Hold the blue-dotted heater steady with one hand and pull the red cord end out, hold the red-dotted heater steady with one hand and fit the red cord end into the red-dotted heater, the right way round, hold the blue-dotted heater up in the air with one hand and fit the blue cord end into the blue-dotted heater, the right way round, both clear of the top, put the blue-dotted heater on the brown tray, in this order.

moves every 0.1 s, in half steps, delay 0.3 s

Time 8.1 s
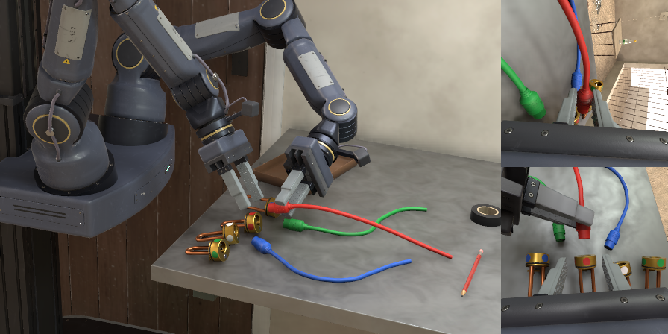C523 R508664593548581467460487409049e438554590 L521663585452547426461413470020e521603695

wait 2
R502514498500502504500 L494502503
R503528494503502508500 L491506505
R505538491505500507500 L491510505
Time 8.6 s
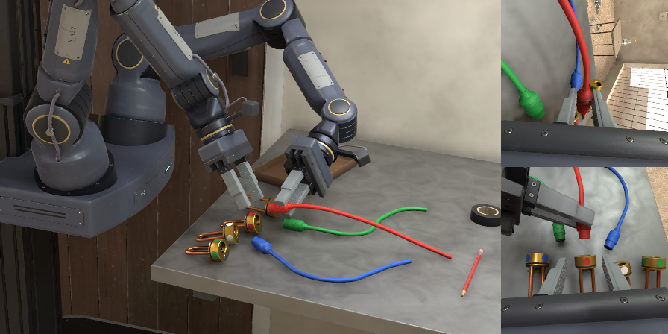C523 R508664593548581467460487409049e438554590 L521663585453547426461413470020e521603695

R503538494503500506500 L491508505
R503530496500500504500 L491506505500500502500
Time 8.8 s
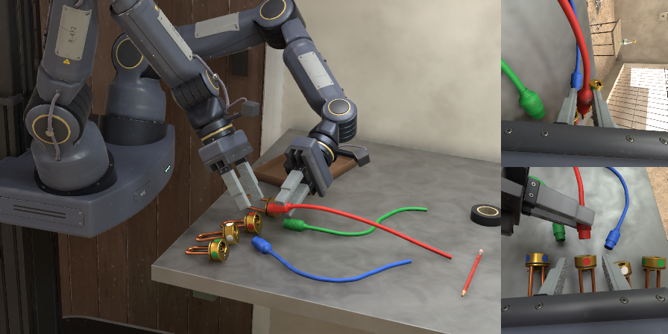C523 R508665593547582467459487410049e439555590 L521663586453547426461413470020e521603695

R501522496500500502500 L493504505
R500512498
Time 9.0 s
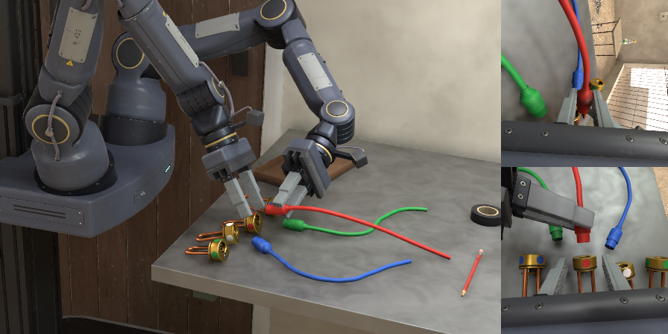C523 R509669592544584469459488409049e443556589 L520664586453547426461413470020e521603696

hold
hold
